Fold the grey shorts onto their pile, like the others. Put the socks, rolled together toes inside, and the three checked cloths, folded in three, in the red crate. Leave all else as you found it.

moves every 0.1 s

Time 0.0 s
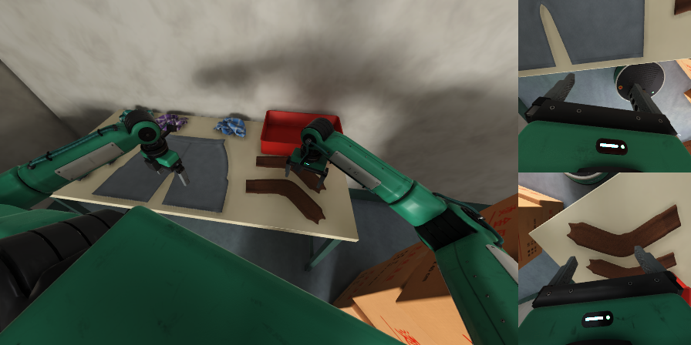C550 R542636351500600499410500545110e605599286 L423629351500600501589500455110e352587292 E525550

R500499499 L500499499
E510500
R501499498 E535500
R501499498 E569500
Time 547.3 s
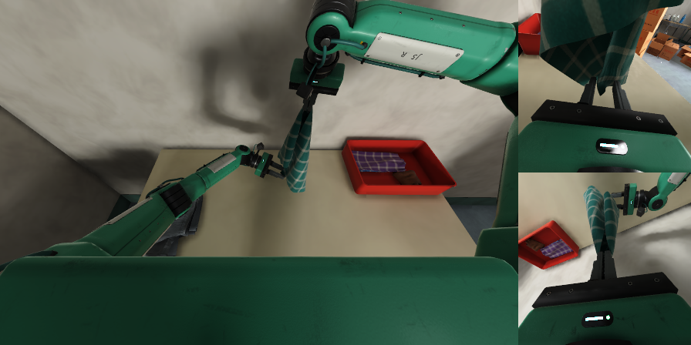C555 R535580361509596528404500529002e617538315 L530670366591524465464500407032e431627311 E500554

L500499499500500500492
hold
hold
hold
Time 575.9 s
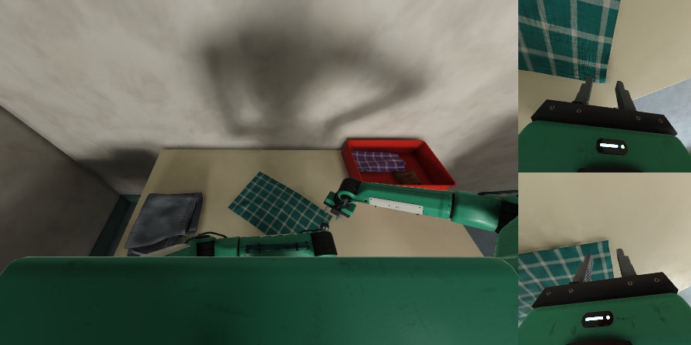C555 R584699328503600498577496436046e643594280 L547699282502600498577497437044e453649278 E500554

L499499499
hold
hold
R498501499 L498501499
R498503499 L497503499
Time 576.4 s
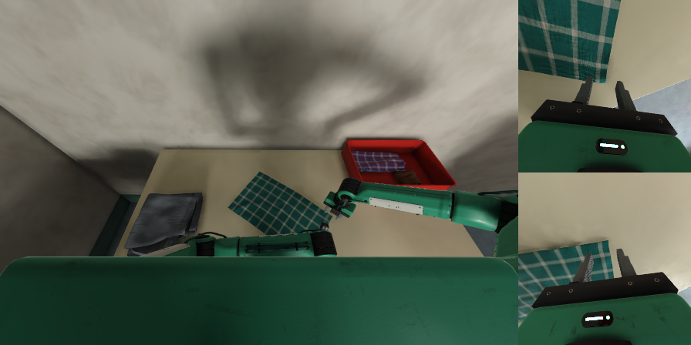C555 R584699328503600498577496436046e642594280 L547699282502600498577497437044e453649278 E500554

R498507499 L496506500
R498509499 L496509500
R497511499 L496511500
R498512499 L497512499
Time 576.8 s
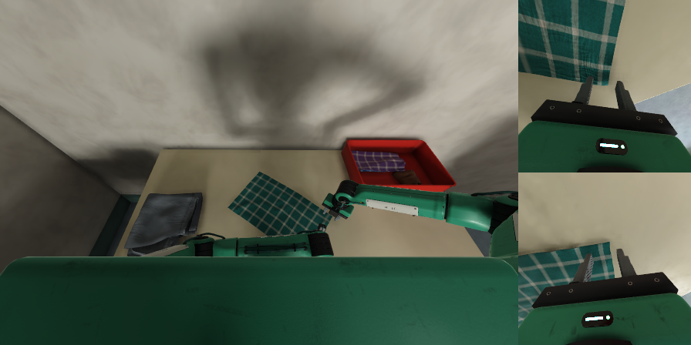C555 R584703328503600498577496436046e641596281 L546703282502600498577497437044e452650277 E500554

R499512498 L498512499
R499511499 L499511499
R499508500 L499508499
R499504499 L499505499
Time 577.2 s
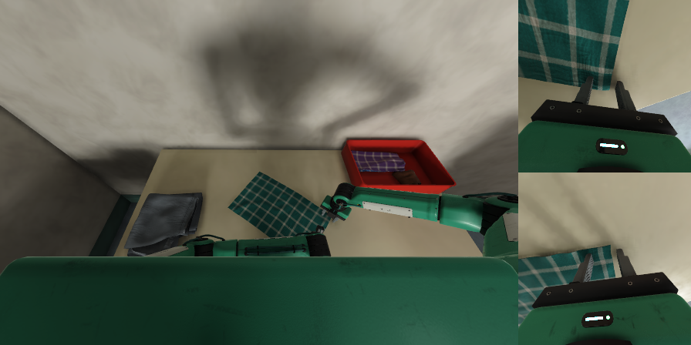C555 R583708329503600498577497436046e640599282 L546708282502600499577498436044e452650276 E500554

R500504498
hold
R500504498
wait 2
R500504498500499500500 L499503499500500501500
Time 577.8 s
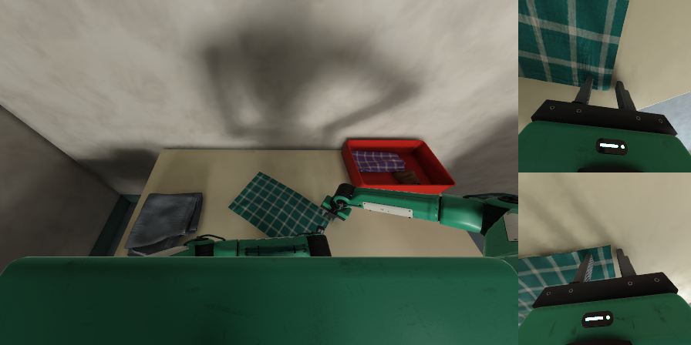C555 R584708329502600499577498436045e640599282 L546708283502600499577498436044e452650277 E500554

R500504498501499502500 L499504499501500502500e504498504
R500503498501500503500 L499503499502500502500
R499502498501500503491 L499503500501500502493
R498502499 L498503500
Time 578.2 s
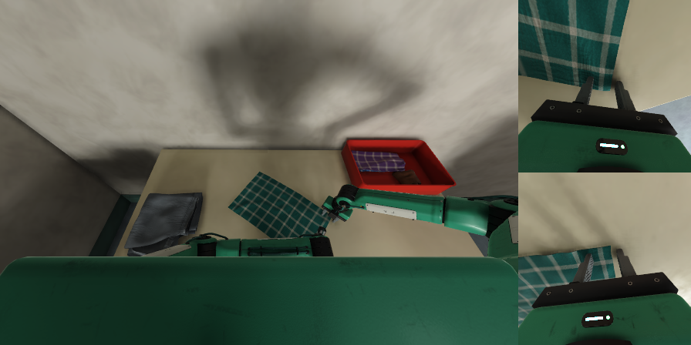C555 R584708329498600501577503437039e642598279 L546708283498600502577503436037e454649278 E500554

R496502501500500500490 L496503501500500500492
R494502502 L495503502500500500500
R496502501500500500490 L495503502500500500490
R496502501500500500490 L495503502500500500490
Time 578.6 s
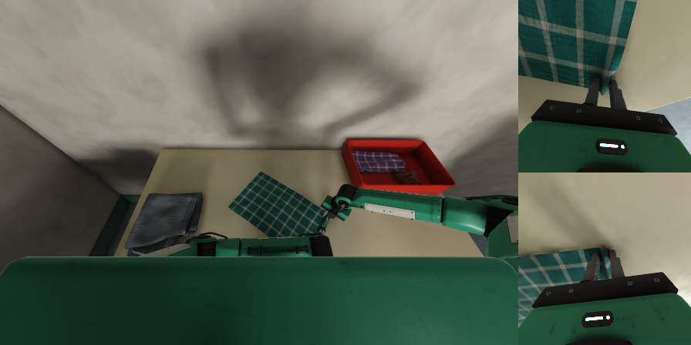C555 R582708330497600502577503437019e641599280 L545708283497600502577504436019e454649278 E500554

R497502501500500500495 L495503501500500500495
R496502501e496500507 L494503502
R496502502500500500491e496500507 L495503502499500500494
R496502502e496503504 L495503503
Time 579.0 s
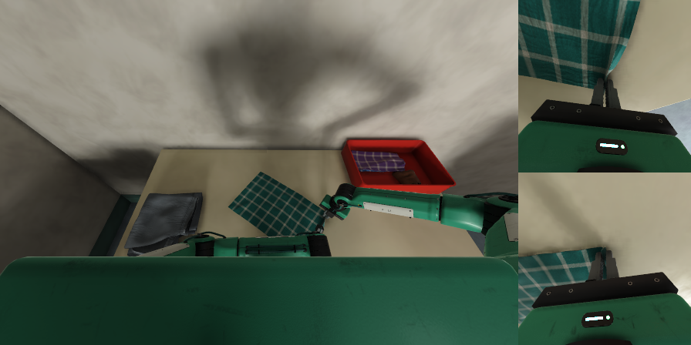C555 R581708331497600502577504437007e640598282 L543708285497600502577504436006e452649279 E500554

R496502501499500500495 L495503502500500500495
R496502501 L494503502
R496502501 L495503502
L496503502
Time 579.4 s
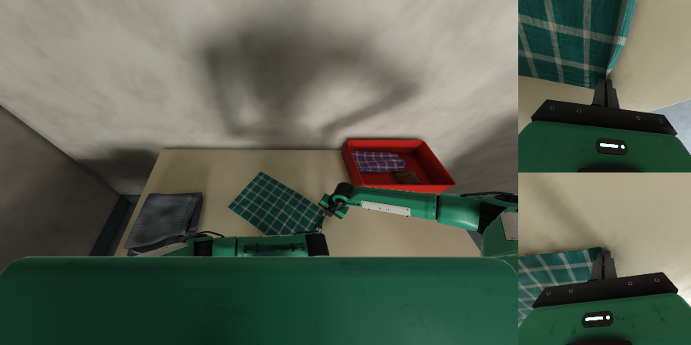C555 R580708332497600502577503437003e639599283 L542708285498600502577503436003e451649279 E500554

hold
L497503500
hold
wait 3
R499500500500500499500 L497501500
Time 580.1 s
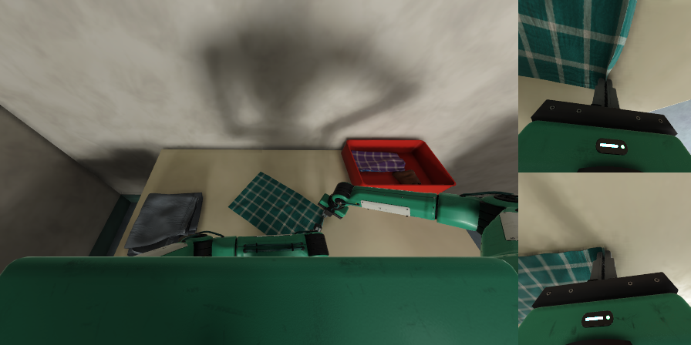C555 R580708332497600502577503437003e639599283 L542708286498600502577503436003e451649279 E500554

R498497500 L497497501
R497490501499500499500 L496491501499500499500
R496484502499500498500 L495484501499500498500
R494480503499500498500 L494481502499500497500
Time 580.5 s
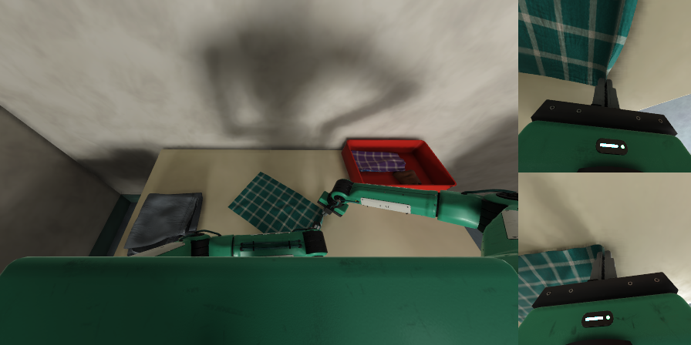C555 R578703332499600501577501437003e639598283 L540703286499600501577501436003e448649279 E500554

R493479503498500498500 L493480504498500497500
R493479505498500497500 L492480506498500498500
R491481507498500497500 L491481506498500498500
R489482508498500497500 L489482507498499497500
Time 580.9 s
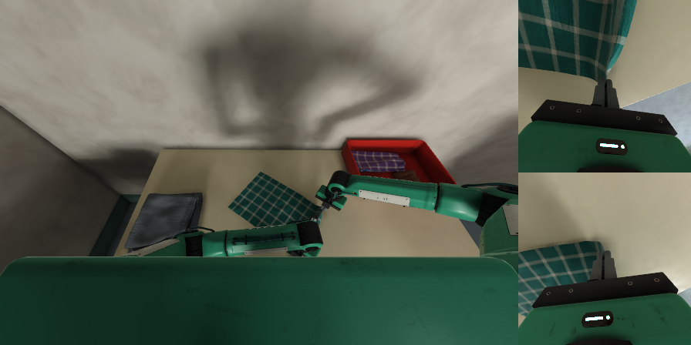C555 R575695335503600498577496437003e638596286 L537695289503600498577496436003e444649282 E500554

R487482509498500497500 L487483509498499497500
R486483510498500497500e489497517 L486484510498500498500
R485485511498500497500e487497519 L486486510498500497500
R485488511498500497500 L486488511498500497500
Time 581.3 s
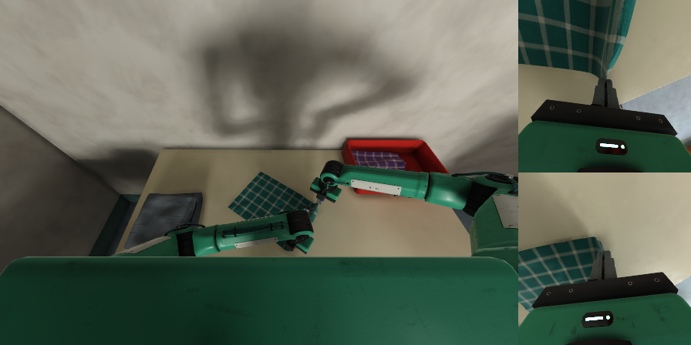C555 R570689339506600495577492437003e634594293 L532689293507600495577492437003e438648284 E500554

R485490511498500496500 L485490511498500497500
R485491512498500496500 L484491512498500497500
R483492513498500496500 L484493512497500496500
R483493513498500496500 L483494513497500496500
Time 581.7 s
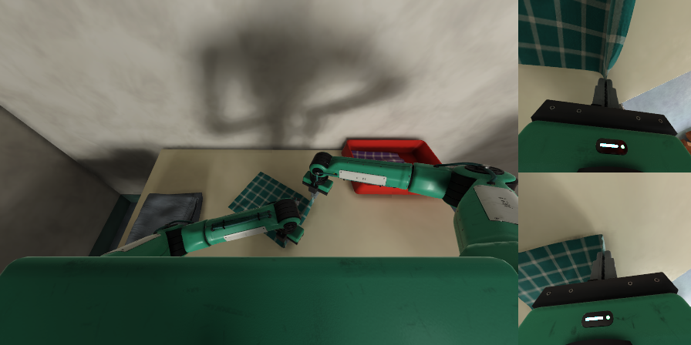C555 R563685346512599491576485437003e627595300 L525685299512599491576485437003e430647286 E500554

R483495513498500496500 L483495513498500496500e480495506
R483497513497500496500 L483497512498500496500
R483500512497500496500 L483500512497500496500
R482502513498500496500 L483503512497500496500
